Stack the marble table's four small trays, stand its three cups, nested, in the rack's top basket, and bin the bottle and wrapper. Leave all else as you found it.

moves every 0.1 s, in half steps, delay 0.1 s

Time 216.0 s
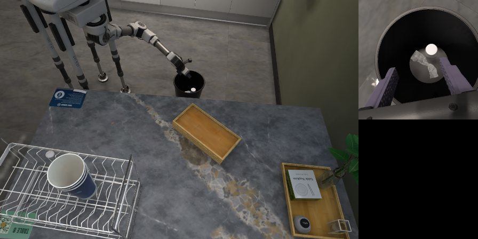C557 R526838572538587533565500424066e437767611

hold
hold
hold
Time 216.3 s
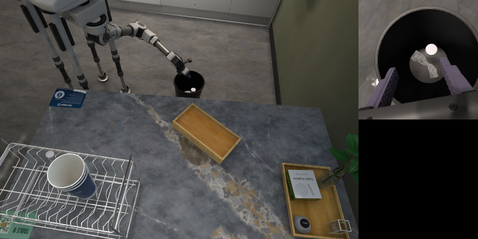C557 R526838572538587533565500424066e437767611

done
